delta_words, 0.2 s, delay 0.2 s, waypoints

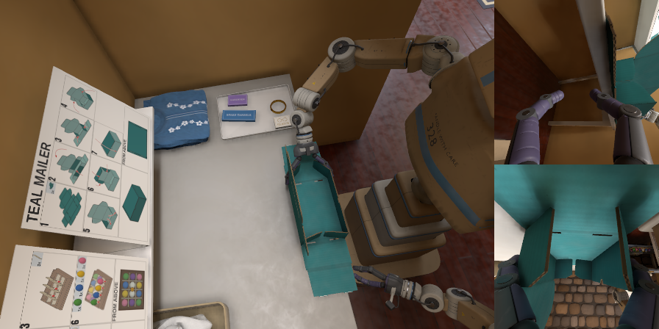R 145 1096 488, 12 64 -76, 99 0 15, 126, tips 0 -87 137, 0 84 139. L 292 1199 161, -89 26 38, -14 -94 31, 41, tips 0 29 146, 0 -28 147. Base. Camera 1942, -8 89 46, 100 9 0

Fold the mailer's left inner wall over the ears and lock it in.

R down 3 ccw 1t500521509i500460511 L left 35 down 6 near 5 tipaway 0t500500500i500500500 B501500500
